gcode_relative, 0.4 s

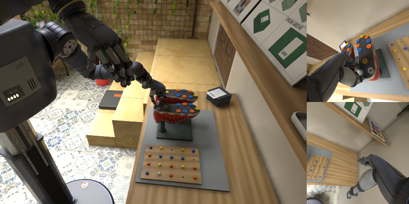R 437 55 613, 0 0 -100, 100 0 0, 96, tips 15 -12 123, 21 106 124, 4 106 125, -13 107 122, -28 104 102. L 377 469 216, 0 0 -100, -74 -67 0, 11, tips 15 -28 125, 16 -66 126, 6 -43 74, -10 -40 66, -22 -40 58. Base. Camera 718 -269 843, -35 71 -61, 89 45 0

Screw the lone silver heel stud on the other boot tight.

T2 G91 G1 X0.9 Y-0.1 Z0.6 A0.1 B-0.3 C23.5 S1.7
T2 M100 (thumb) -0.1 -5.0 -0.9
T2 M100 (index) 0.1 8.2 0.2
T2 M100 (little) 1.0 1.1 0.7
